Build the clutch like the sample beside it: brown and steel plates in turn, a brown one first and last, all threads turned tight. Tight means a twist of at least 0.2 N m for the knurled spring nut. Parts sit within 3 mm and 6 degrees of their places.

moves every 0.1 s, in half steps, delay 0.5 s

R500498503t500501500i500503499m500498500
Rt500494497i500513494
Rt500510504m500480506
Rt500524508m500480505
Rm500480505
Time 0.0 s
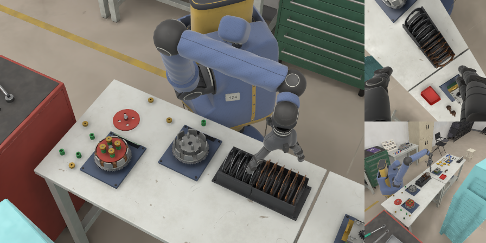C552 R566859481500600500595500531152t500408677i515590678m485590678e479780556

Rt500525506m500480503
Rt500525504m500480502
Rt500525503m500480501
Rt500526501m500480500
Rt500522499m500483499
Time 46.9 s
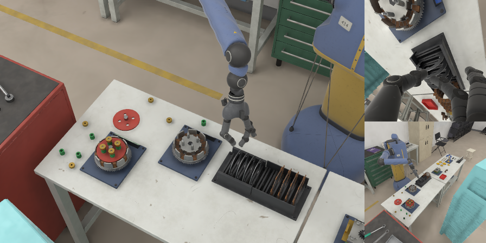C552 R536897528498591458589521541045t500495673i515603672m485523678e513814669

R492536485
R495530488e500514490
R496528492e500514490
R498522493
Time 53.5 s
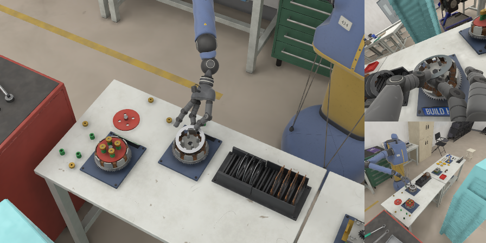C552 R499907556477549416424546547032t500503669i515603672m485512676e509830734

Rt500507499
hold
hold
Rt500492505m500509500
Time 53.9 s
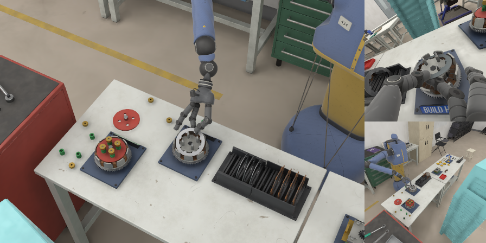C552 R499911555480555419426546550033t500500668i515603672m485510675e508828729

Rt500486507m500508499
Rt500481508m500508499
Rt500489503m500508498
Rt500498500m500508498
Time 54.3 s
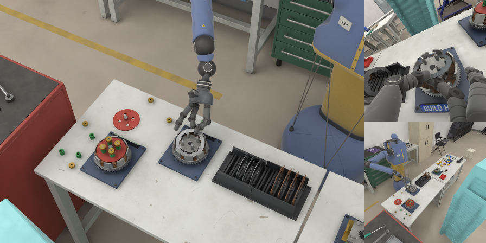C552 R499911555481559421427545551033t500501669i515603672m485510675e508827728

Rt500504497m500509499
Rt500510495m500507501
Rt500511495m500502503
Rt500503499m500493502
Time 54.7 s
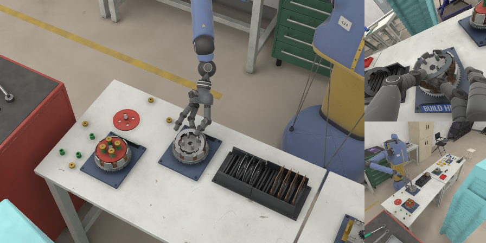C552 R498911555481559421427545552047t500491675i515603672m485518675e508827727

Rt500498502m500492502
Rm500492502
Rt500497502m500491501
Rm500493499
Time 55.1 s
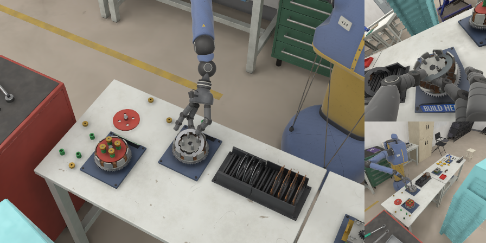C552 R499911555481559421427545551049t500494672i515603672m485527673e508827727

Rm500496497
Rm500506498
R505496504m500508498
R514492517m500508498
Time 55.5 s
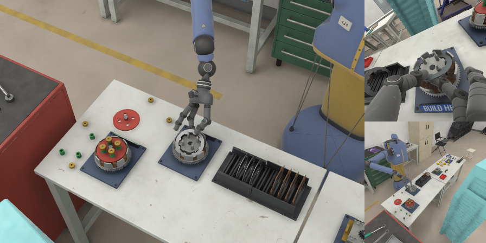C552 R499912555481559421427545551043t500496672i515603672m485521677e508827727

R523488532m500509499
R528488539m500506500
R523490538m500500501e508498535
R516492521m500496503
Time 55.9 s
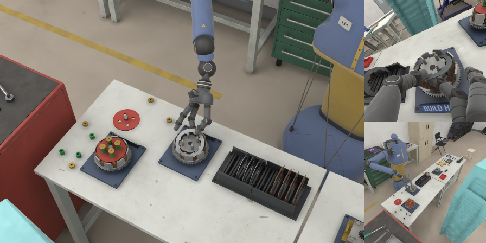C552 R499911555481559421427545551043t500495673i515603672m485517675e508827727

Rm500494502
R503498500m500496503
hold
hold
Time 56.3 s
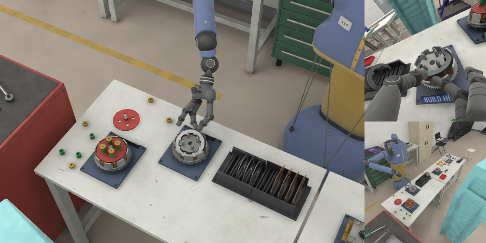C552 R502910561481559421427545551048t500495673i515603672m485528674e509827734

R503496500
R512490495
R527476486
R547464471503504497500
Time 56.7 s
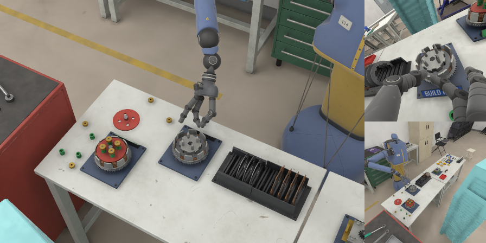C552 R504910564481559421427545551046t500495673i515603672m485523677e510826736

R569460458502510491500
R581462450503520481500
R576466449504534470500
R571470452505542463500
